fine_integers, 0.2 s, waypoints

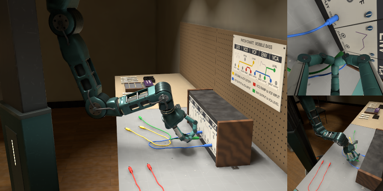R 426 -330 60, 43 -50 -75, -18 -86 47, 2, tips 0 -10 136, 5 3 133, -9 5 136. Base. Camera -482 -1096 576, 62 73 -27, 76 -65 -2
42553,-32999,6046,25328,-761,6463,156,0,-1028,13630,538,311,13339,-931,538,13644,0,0,0

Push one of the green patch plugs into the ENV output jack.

43017,-34165,5725,25319,-863,6386,0,0,-515,13353,241,113,13248,-213,127,13173,5,0,2
